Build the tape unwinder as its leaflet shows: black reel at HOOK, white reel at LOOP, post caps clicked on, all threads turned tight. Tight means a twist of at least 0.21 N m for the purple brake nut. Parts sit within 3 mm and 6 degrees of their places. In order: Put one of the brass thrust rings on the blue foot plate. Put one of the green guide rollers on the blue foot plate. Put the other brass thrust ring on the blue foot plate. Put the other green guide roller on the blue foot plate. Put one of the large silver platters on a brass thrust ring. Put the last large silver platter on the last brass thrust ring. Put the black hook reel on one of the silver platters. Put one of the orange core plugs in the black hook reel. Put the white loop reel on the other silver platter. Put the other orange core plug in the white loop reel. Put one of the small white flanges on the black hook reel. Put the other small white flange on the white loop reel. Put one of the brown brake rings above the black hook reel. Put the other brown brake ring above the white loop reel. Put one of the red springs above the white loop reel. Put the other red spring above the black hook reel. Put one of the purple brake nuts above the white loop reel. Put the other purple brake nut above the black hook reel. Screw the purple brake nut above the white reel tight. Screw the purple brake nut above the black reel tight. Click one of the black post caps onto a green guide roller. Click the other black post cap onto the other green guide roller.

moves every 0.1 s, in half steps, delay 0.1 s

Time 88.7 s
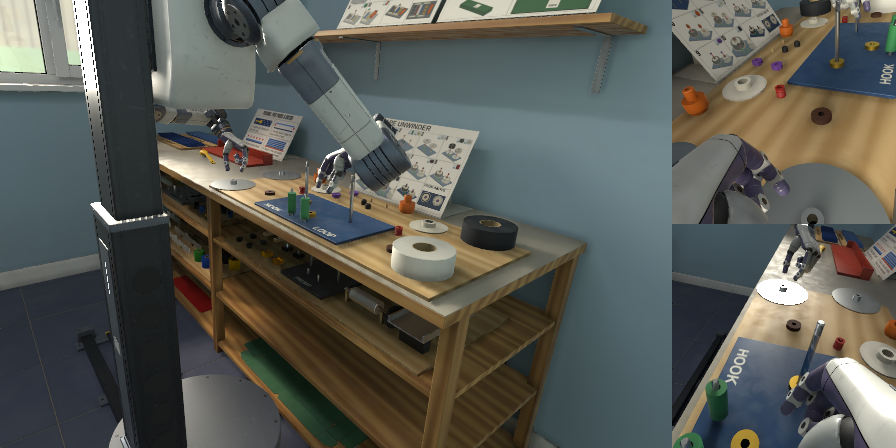C519 R493577545463590475444500583029t515516625i515577625m507544574r490540566l479539560e522537457 L410584630497590456400500508022t515479624i515428625m506456574r490460566l478461560e354528585

R477538501500478500500
R488526498501488498500
R495514497501494498500
R498504499
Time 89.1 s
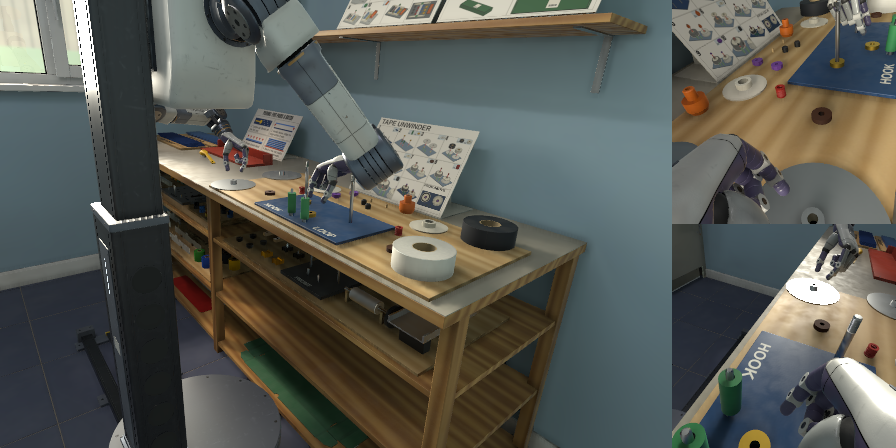C519 R490583545467590472435500576029t515516625i515577625m507544574r490540566l479539560e520538461 L410584630497590456400500507022t515479624i515428625m506456574r490460566l478461560e354528585

hold
hold
R496512498
R492526494
R488538489499500502500
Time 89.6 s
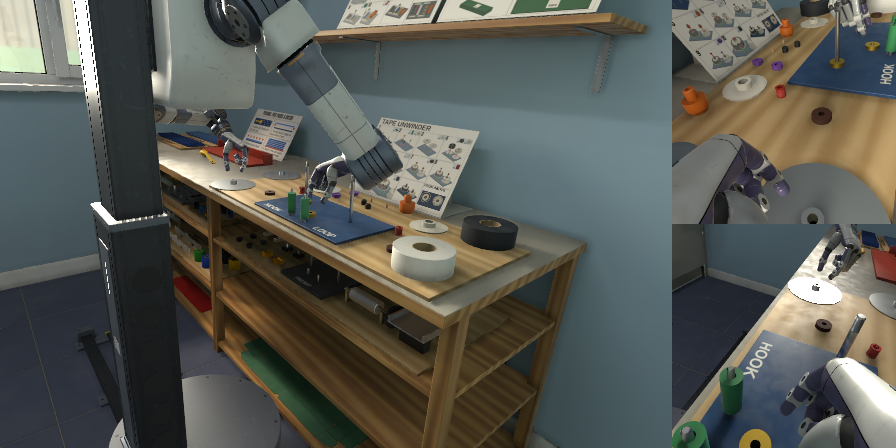C519 R490583545467590472435500576029t515516625i515577625m507544574r490540566l479539560e520538461 L410584630497590456400500507022t515479624i515428625m506456574r490460566l478461560e354528585

R488538489
R487534491
R490526493
R494518495
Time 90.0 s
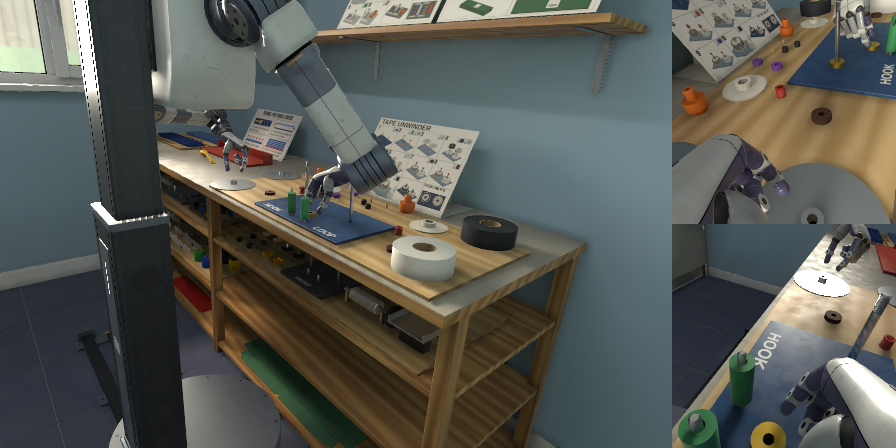C519 R487591542466590471435500576029t515516625i515577625m507544574r490540566l479539560e517541459 L410584630497590456400500507022t515479624i515428625m506456574r490460566l478461560e354528585

R497512496t500508500i500494500
R498506499t500504500i500499500
R498506499t500509499i500494499m500500499r500501499l500500499
Rt500514497i501490498m500500497r500500497l501500497
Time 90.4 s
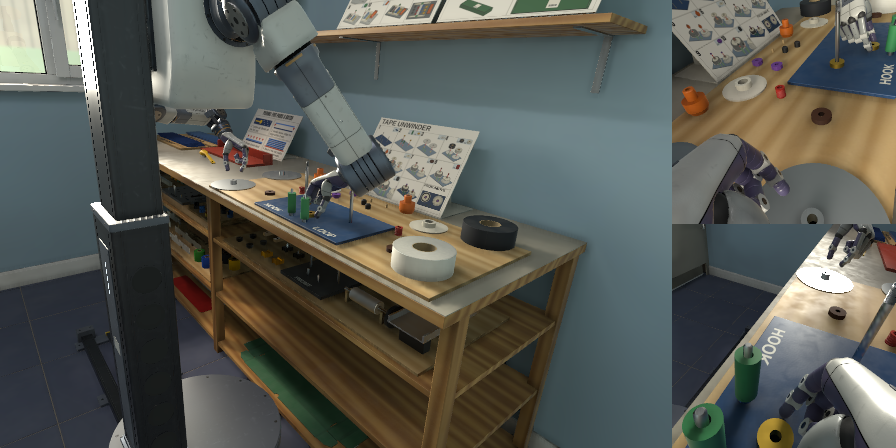C519 R487593542467590471435500576025t516519625i515574625m507544574r490540566l479539560e517541459 L410584630497590456400500507022t515479624i515428625m506456574r490460566l478461560e354528585

Rt500517497i501486498r500500497
Ri501490498m500500497r500500497l501501497
Rt499512498i501490498m500500497r500500497l501501497
Rt499513497i501489497m500500497r500500497
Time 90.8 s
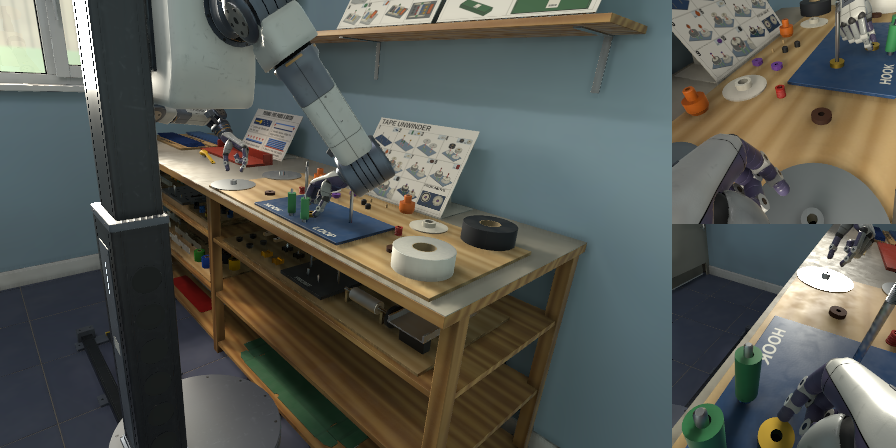C519 R486593542467590471435500576015t517526624i515568625m507544571r490540563l479539557e517541459 L410584630497590456400500507022t515479624i515428625m506456574r490460566l478461560e354528585

R499502497m500500497r500500497l500500498
R498492499t500513497i502488497m500500497r500501497l500500498
R501476498500502500500
R508446497500508500500t501510498i501490498m500500497r500501498l500501498
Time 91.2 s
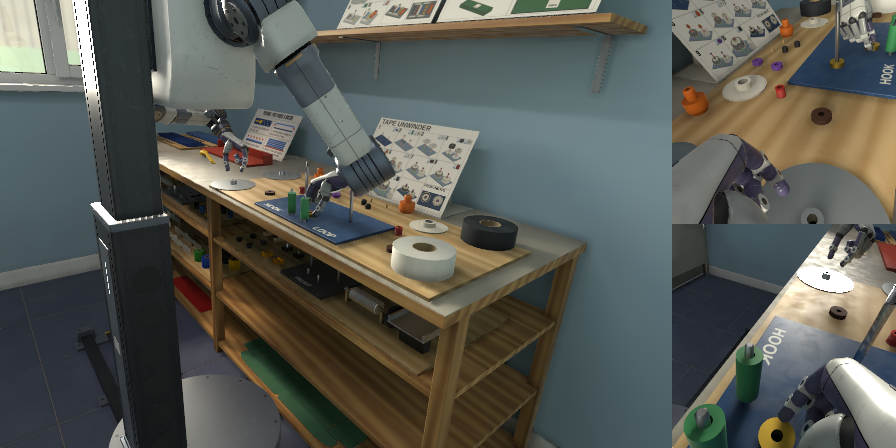C519 R486593542467590471435500576015t515526624i515568624m507544567r490540559l479540553e517541459 L410584630497590456400500507022t515479624i515428625m506456574r490460566l478461560e354528585

R520422492500516500500t501506499i500494499r500501498
R536404487500524500500t501505499i500495499m500501498l500501499
R549400480500530500500t501507499i501493499r500502499
R557400478500536500500t501509498i501491498
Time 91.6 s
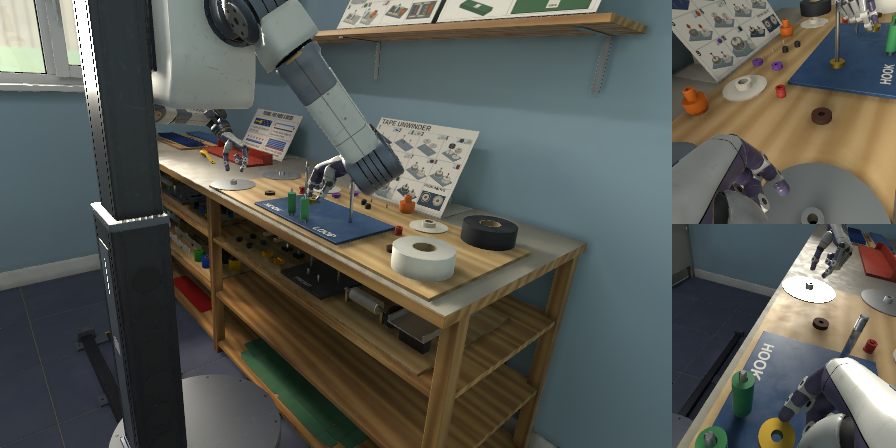C519 R490579540464590475442500582016t515526624i515569625m507544564r490541557l479541552e521539453 L410584630497590456400500507022t515479624i515428625m506456574r490460566l478461560e354528585

R559402477499538502500t501510498i501490498l500501500
R567408474499536502500t502512497i502489497
R573418472499534502500t501513497i502487497
R576454472500530500500r499500499
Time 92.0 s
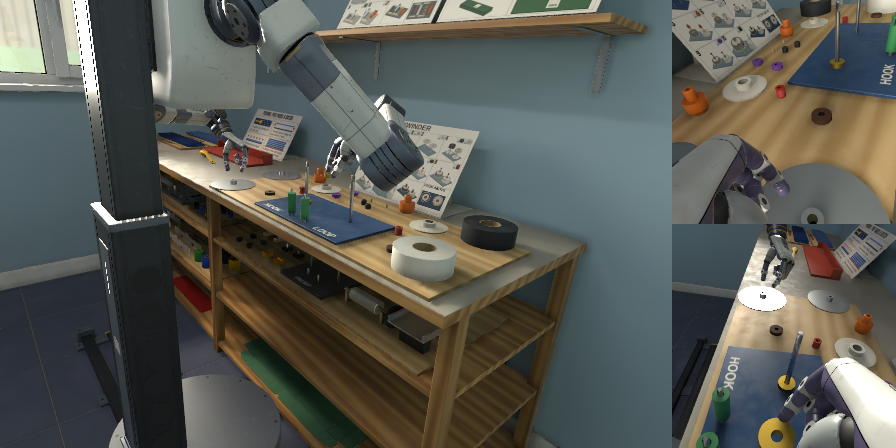C519 R503558535459590485467500594015t516526624i515568625m507545563r490543556l478542551e529531440 L410584630497590456400500507022t515479624i515428625m506456574r490460566l478461560e354528585

R570488473500524500500t502514497i502487497
R549514480500516500500
R525522491500508500500
R505516498
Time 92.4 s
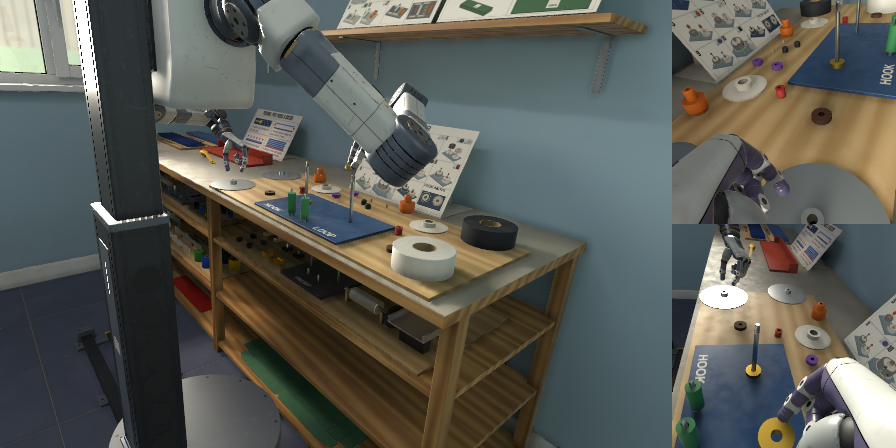C519 R514555531457590492481500598015t516527624i516568625m507545563r490543556l478542551e530529433 L410584630497590456400500507022t515479624i515428625m506456574r490460566l478461560e354528585

R502508501
R500502500
hold
hold
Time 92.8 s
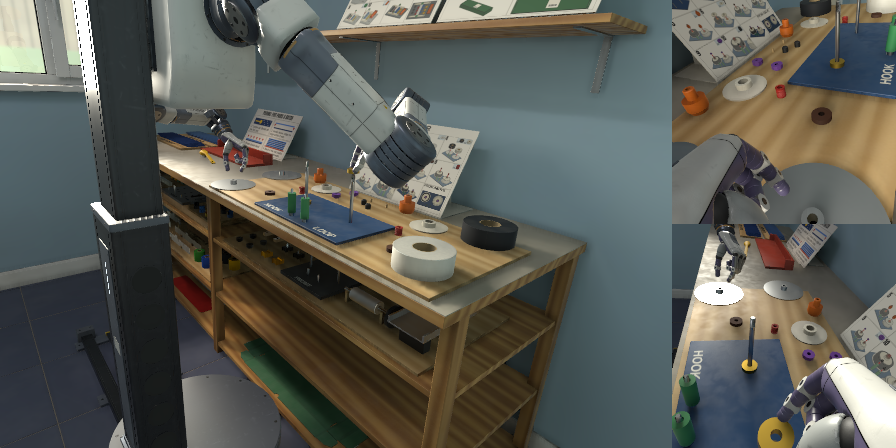C519 R515557531457590492482500598015t516527624i516568625m507545563r490543556l478542551e529529433 L410584630497590456400500507022t515479624i515428625m506456574r490460566l478461560e354528585

R501500498497500501500
R501500498496500503500
R503502499
R502504501498500504500
R500506500
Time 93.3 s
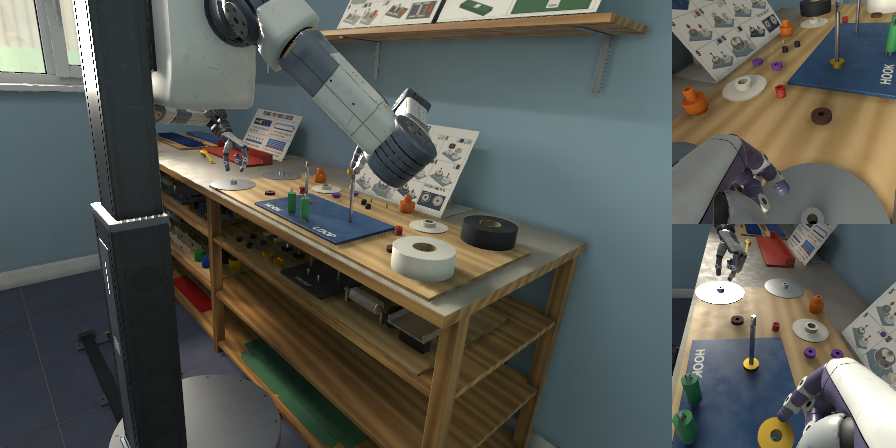C519 R516557531456589491482501598015t516527624i516568625m507545563r490543556l478542551e529529433 L410584630497590456400500507022t515479624i515428625m506456574r490460566l478461560e354528585

R500510500
R500514500
R500516500
R498512499
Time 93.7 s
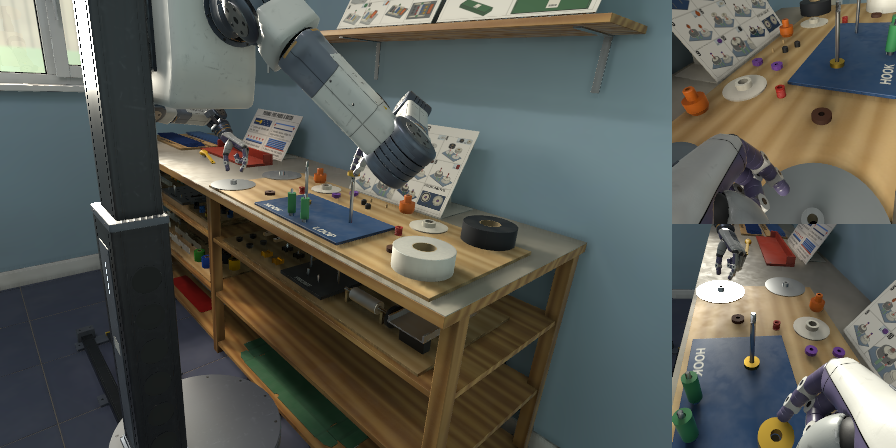C519 R516560531455589490482502598015t516527624i516568625m507545563r490543556l478542551e529530433 L410584630497590456400500507022t515479624i515428625m506456574r490460566l478461560e354528585

hold
hold
hold
R502510501
R502526501
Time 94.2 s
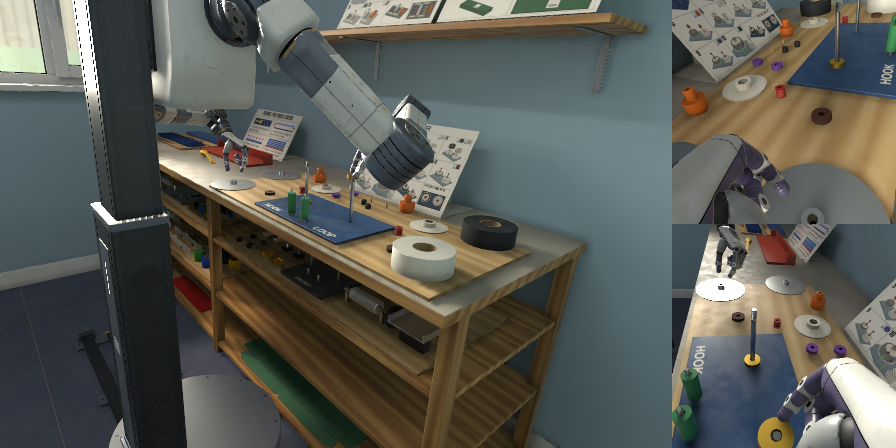C519 R515561531455589490482502598015t516527624i516568625m507545563r490543556l478542551e528530433 L410584630497590456400500507022t515479624i515428625m506456574r490460566l478461560e354528585

R500554500
R500574500
R500588500
R500588500
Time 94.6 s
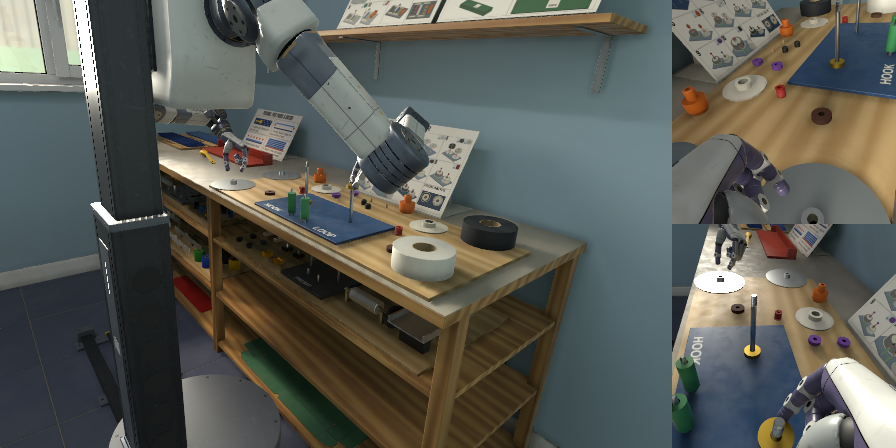C519 R516570531455589490482502598015t516527624i516568625m507545563r490543556l478542551e526533433 L410584630497590456400500507022t515479624i515428625m506456574r490460566l478461560e354528585

R498580499
R500568500
R500556500
R501544498t503513497
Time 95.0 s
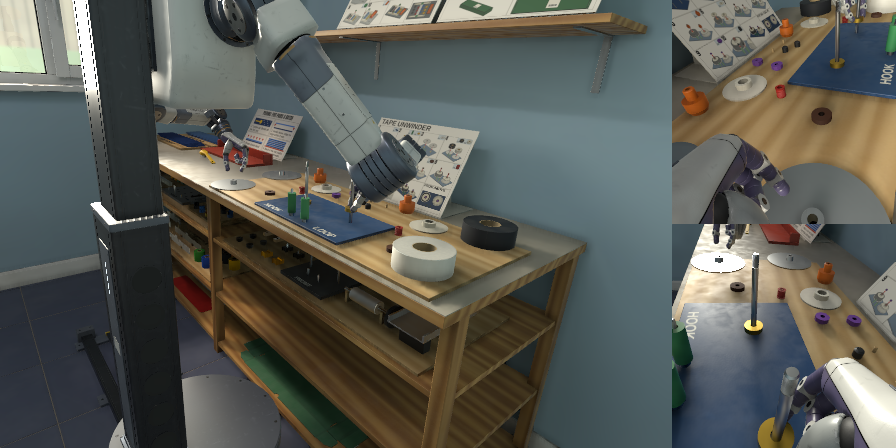C519 R516587531455589490482502598015t516527624i516568625m507545563r490543556l478542551e521538435 L410584630497590456400500507022t515479624i515428625m506456574r490460566l478461560e354528585

R500528500
R500518500t502510498i501490498
Rt500503499i500497499
Rt499499500i500501500
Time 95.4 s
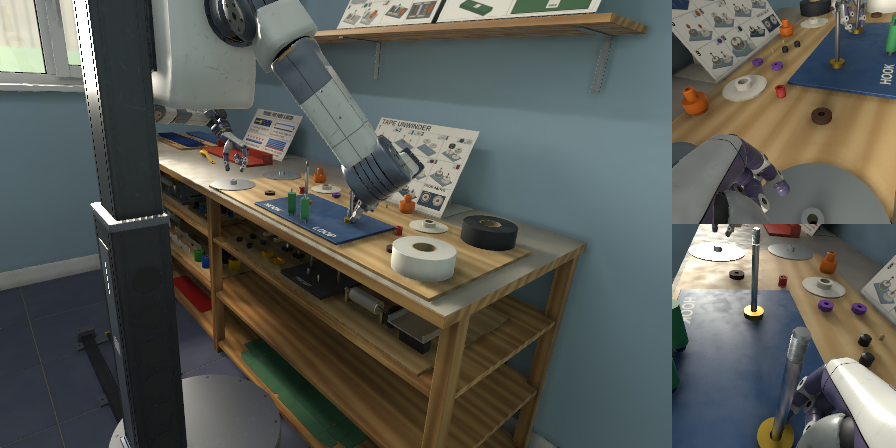C519 R516592531455589490482502598015t517526624i516569625m507545563r490543556l478542551e520539435 L410584630497590456400500507022t515479624i515428625m506456574r490460566l478461560e354528585

R500498500t499497500i500503500
R500496500t499495500i500505500
R500486500t499492500i500507500m500499505r500498504l501498503
R504470497t499494500i500503500m500500506r500499504l500499503
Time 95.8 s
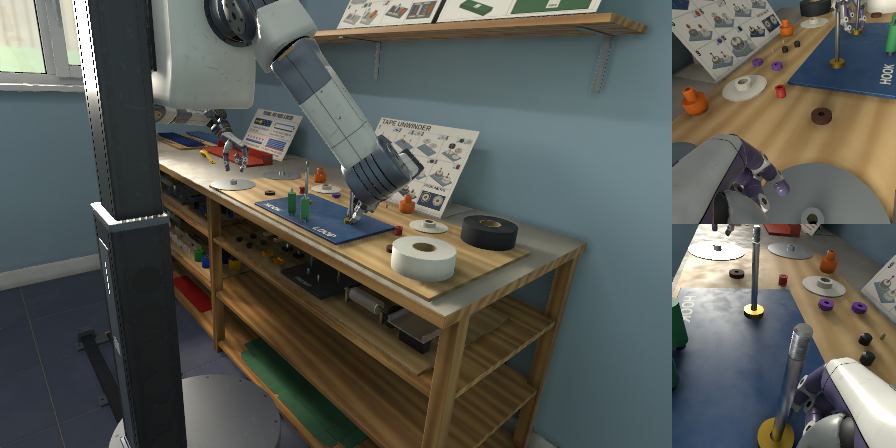C519 R515592531455589490482502598022t516522624i515573625m507545563r490543556l478542551e520539435 L410584630497590456400500507022t515479624i515428625m506456574r490460566l478461560e354528585

R520450492500506500500t499497500i500501500m500500506r500498507l501498505
R541440485500512500500t500495500i500505500m499500506l500499503
R571450476499520502500t500494500i500506500r500500503l500500503
R593468467499528502500m500500503r500500502l500500502
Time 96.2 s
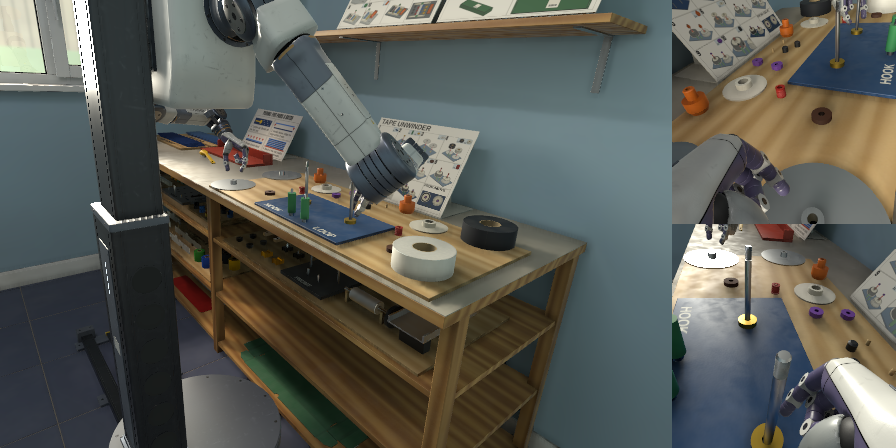C519 R519584529455589492485502599029t515517624i515577625m506544571r490540563l478540556e522536432 L410584630497590456400500507022t515479624i515428625m506456574r490460566l478461560e354528585

R605484462501534503500r500500502
R606488460501538503500l501500501
R606488460501538503500r500500501l501500501e511476465
R606488460501540503500e511476470
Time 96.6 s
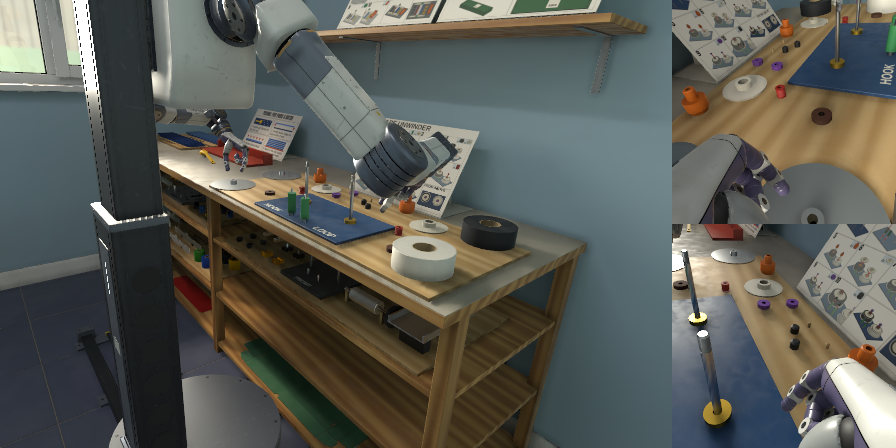C519 R538579523453588502507501600036t515512624i515581625m506544574r490540565l478540558e525532425 L410584630497590456400500507022t515479624i515428625m506456574r490460566l478461560e354528585

R603490461502540501500
R601490462501540503500
R601490462501540503500
R601488462502540501500
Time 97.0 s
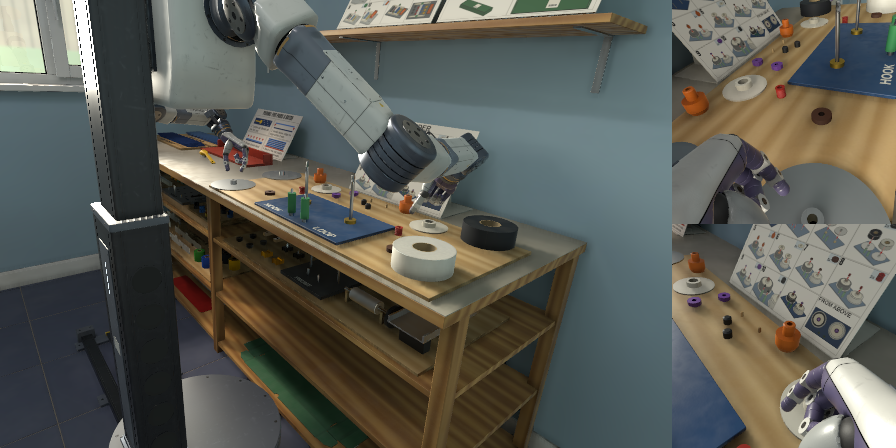C519 R559577516453587515533501594036t515512624i515581625m506544574r490540566l479540559e526528420 L410584630497590456400500507022t515479624i515428625m506456574r490460566l478461560e354528585

R602490460500538500500
R603490461500538500500
R608490461502538501500
R604492464502536501500
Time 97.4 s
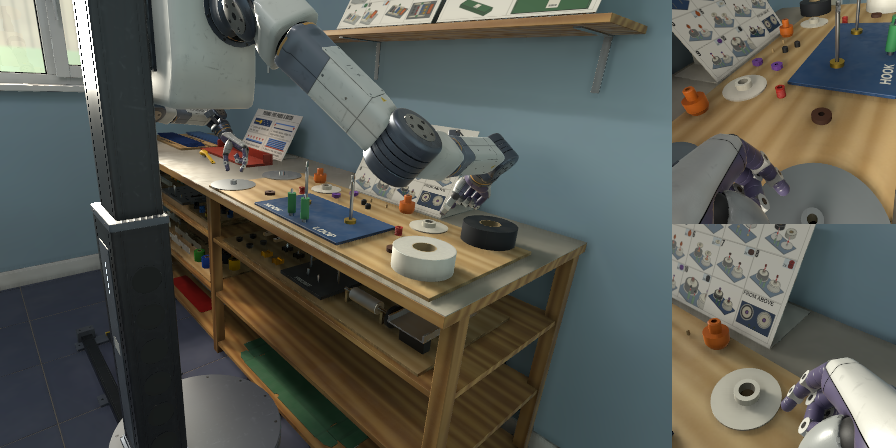C519 R582575508459586529560501580036t515512624i515581625m506544574r490540566l479540559e529524419 L410584630497590456400500507022t515479624i515428625m506456574r490460566l478461560e354528585

R597500469502532501500
R584508476500526500500
R554518487500518500500
R525520499
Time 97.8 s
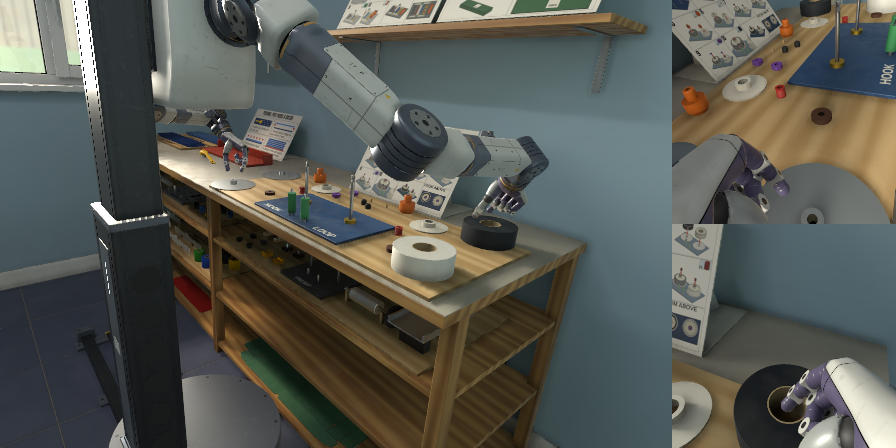C519 R599575502464585538573501568036t515512624i515581625m506544574r490540566l479540559e531524423 L410584630497590456400500507022t515479624i515428625m506456574r490460566l478461560e354528585

R505516503
R501506503499500497500
hold
hold
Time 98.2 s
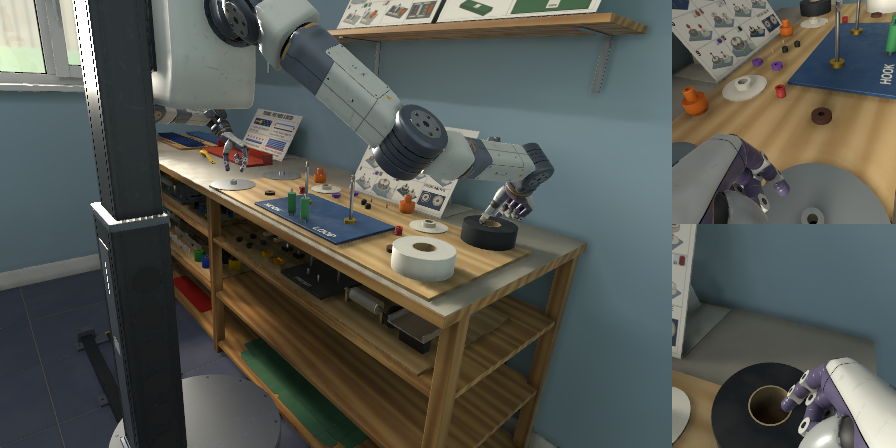C519 R602577503466586539576501565036t515512624i515581625m506544574r490540566l479540559e532524426 L410584630497590456400500507022t515479624i515428625m506456574r490460566l478461560e354528585

hold
L500512496
L501526489
L500536482
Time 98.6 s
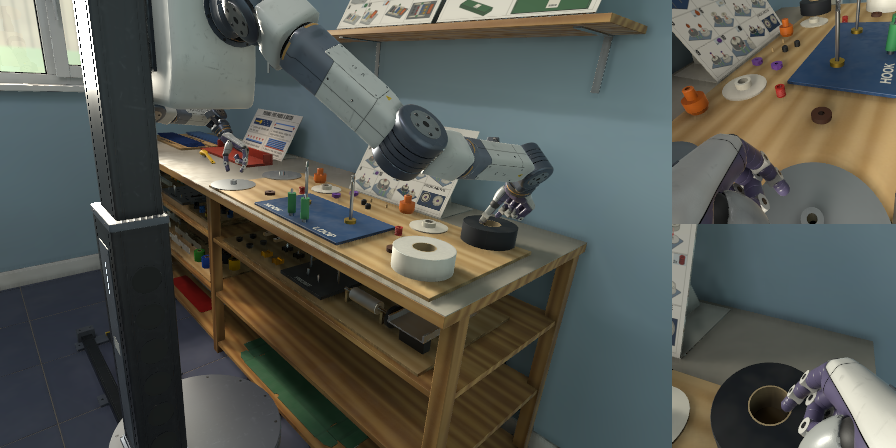C519 R602577503466586539576500565036t515512624i515581625m506544574r490540566l479540559e532524426 L410586630497590456400500507022t515479624i515428625m506456574r490460566l478461560e354529584

L500536482
L498532486
L499526488
L500518491
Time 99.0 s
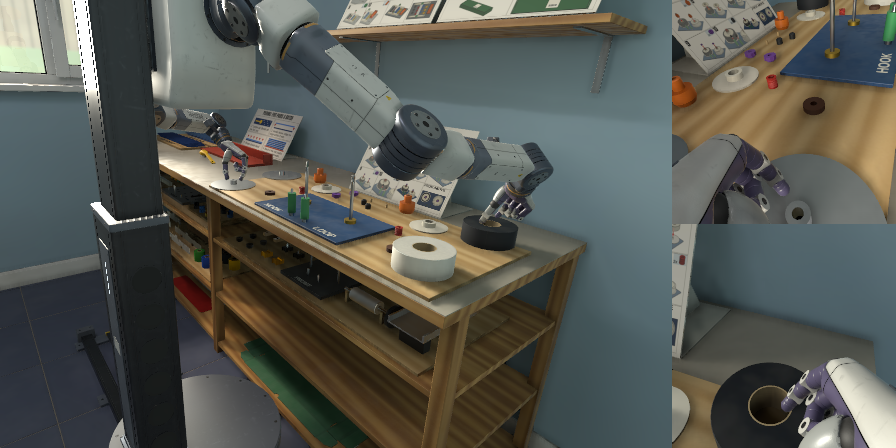C519 R602577503466586539576500565036t515512624i515581625m506544574r490540566l479540559e532524426 L410593627497590456400500507022t515479624i515428625m506456574r490460566l478461560e355531582

L499512493t500494500i500506500
L499506497t500498500i500504500
Lt501491498i501509498m500500499r500500499l501500499
L500502500t501483496i502516496m500500497r500500497l501500497
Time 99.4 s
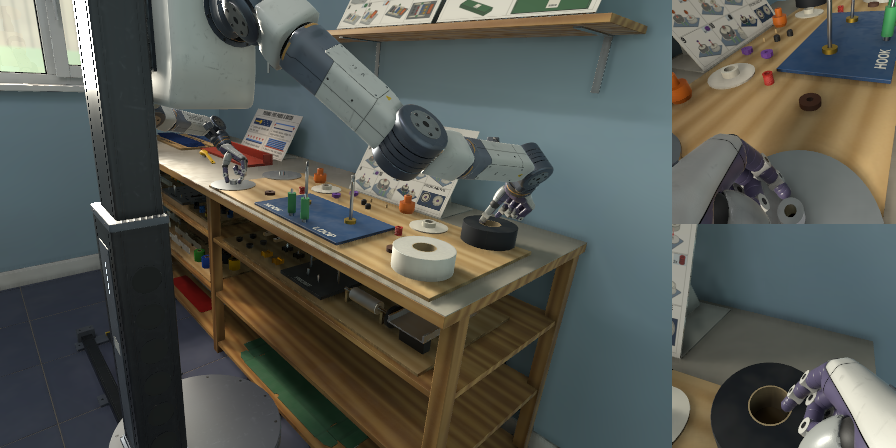C519 R602577502466586539576500565036t515512624i515581625m506544574r490540566l479540559e532524426 L410594626497590456400500507016t515475624i515432625m506456574r490460566l478461560e355532581

Lt502479494i503519494m500500497
Lm500500497r500500497l501500497
L500498500t501482494i502516494m500500497r500500497l501500497
L500488500i501517494m500500497r500500497
